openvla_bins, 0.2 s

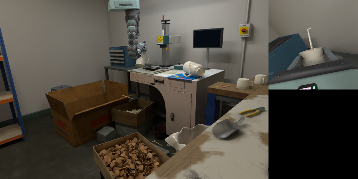R 130 -577 2702, 9 5 99, 98 15 -10, 77. Base. Camera 1154, -5 -96 -27

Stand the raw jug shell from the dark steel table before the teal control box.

111 118 118 149 111 114 154 128 128 128
